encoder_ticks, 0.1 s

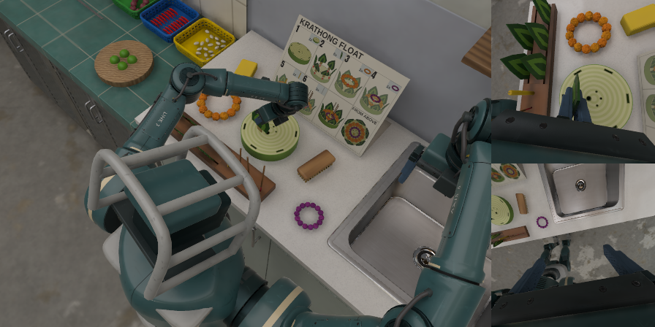R joints -12 146 39 72 -37 115 -159, 371 -305 1456, 0 0 -100, 0 -100 0, 110. L joints 100 19 -115 70 -89 100 -57, 535 219 1047, -11 50 -86, 95 -19 -23, 5. Torso joints 491. Base. Camera -86 -271 2109, 38 34 -86, 66 -75 0
1912,3714,2493,2866,1622,3358,242,110,3182,2261,738,2845,1038,3184,1400,5,491,0,0,2048

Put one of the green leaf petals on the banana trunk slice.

1912,3714,2493,2866,1622,3358,242,110,3174,2194,725,2810,963,3128,1219,0,491,0,0,2048
